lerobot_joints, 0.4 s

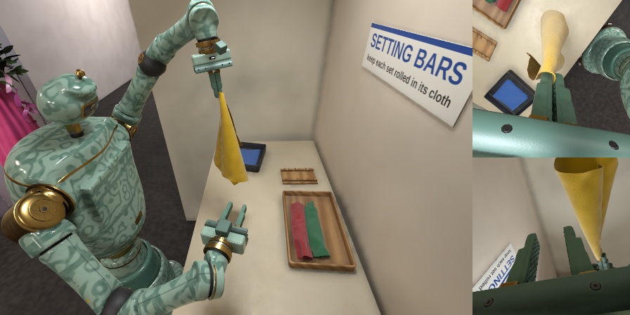R joints 43 20 -2 91 128 -88 -27, 565 -146 287, 27 96 3, -96 27 0, 31. L joints 152 6 -124 44 -85 135 -88, 507 109 535, 12 -8 -99, -94 -33 -8, 2. Torso joints 327. Base. Camera 616 -607 786, -8 82 -57, 100 5 -5
{"right_j1.pos": 42.8, "right_j2.pos": 20.4, "right_j3.pos": -2.4, "right_j4.pos": 91.2, "right_j5.pos": 128.4, "right_j6.pos": -87.8, "right_j7.pos": -27.3, "right_grip.pos": 28, "left_j1.pos": 151.9, "left_j2.pos": 5.8, "left_j3.pos": -123.9, "left_j4.pos": 43.8, "left_j5.pos": -85.2, "left_j6.pos": 134.6, "left_j7.pos": -87.9, "left_grip.pos": 2, "t1.pos": 326.9, "forward.pos": 0.0, "left.pos": 0.0, "turn_left.pos": 0.0}

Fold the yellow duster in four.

{"right_j1.pos": 42.9, "right_j2.pos": 20.4, "right_j3.pos": -2.4, "right_j4.pos": 91.1, "right_j5.pos": 128.4, "right_j6.pos": -87.8, "right_j7.pos": -27.3, "right_grip.pos": 28, "left_j1.pos": 152.4, "left_j2.pos": 5.7, "left_j3.pos": -123.7, "left_j4.pos": 45.0, "left_j5.pos": -86.0, "left_j6.pos": 134.2, "left_j7.pos": -96.3, "left_grip.pos": 0, "t1.pos": 326.9, "forward.pos": -0.1, "left.pos": 0.0, "turn_left.pos": 0.0}
